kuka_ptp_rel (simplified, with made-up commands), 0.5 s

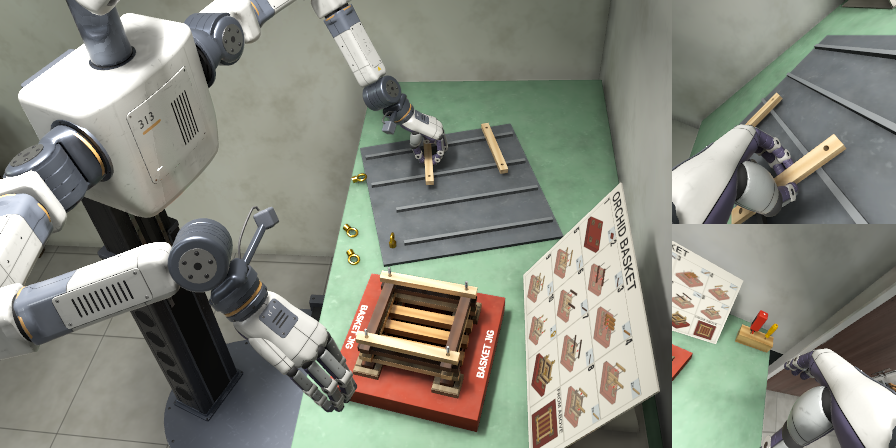R joints 106 61 -93 102 -105 71 -136, 599 -301 429, 0 0 -100, 100 0 0, 96, tips 15 -12 123, 21 106 124, 4 106 125, -13 107 122, -28 104 102. L joints 10 89 -65 99 0 -24 110, 364 560 41, 0 0 -100, -91 -42 0, 14, tips 15 -32 124, 24 -61 125, 6 -60 126, -9 -40 62, -21 -40 56. Torso joints 840. Base. Camera 968 -679 1198, -43 57 -70, 86 49 -12

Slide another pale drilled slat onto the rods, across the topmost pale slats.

R: PTP_REL {A1 -0.01, A2 -0.14, A3 -0.01, A4 -0.14, A5 0.00, A6 0.01, A7 -0.01}
L: PTP_REL {A1 1.76, A2 7.34, A3 9.53, A4 14.49, A5 21.37, A6 -8.50, A7 -17.95}
L: GRIP(0.2)
L: SET_ring({ring_x -0.9, ring_y 0.2, ring_z -3.6})
L: SET_little({little_x -0.6, little_y -1.1, little_z -3.4})
